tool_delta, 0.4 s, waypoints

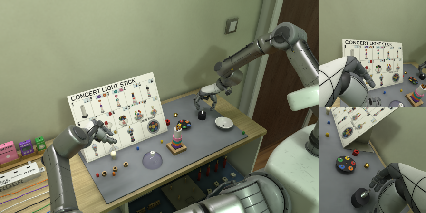R 261 918 1252, 0 100 0, -96 0 30, 52, tips 13 17 134, 25 85 135, 7 85 135, -11 43 71. L -156 740 815, 62 71 33, 46 0 -89, 13, tips 15 -30 134, 16 -71 135, 7 -47 80, -11 -43 71. Base. Camera 986, 2 59 81, 100 -3 0

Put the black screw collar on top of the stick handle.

R515509526500500500501t500500500i500500500m500500500r500500500 L499500500500500500499t500500500i500501500m500500500r500500500 B500500500
